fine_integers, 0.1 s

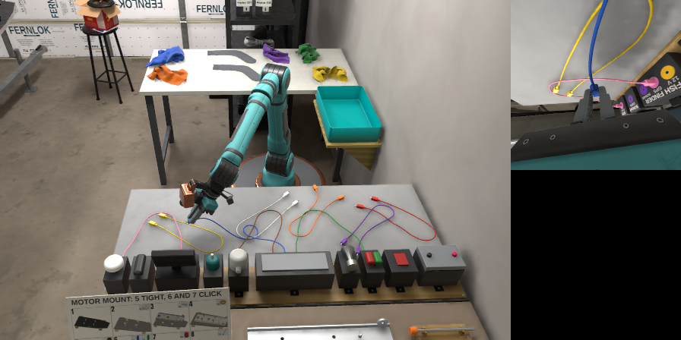R 793 -307 92, 27 -53 -80, 88 47 -1, 13. Camera 1807 1 1209, -76 -6 -65, -9 100 1
79275,-30742,9189,13184,21984,-4445,1314

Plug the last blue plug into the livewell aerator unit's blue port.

82519,-27629,9253,8653,23749,-2849,14
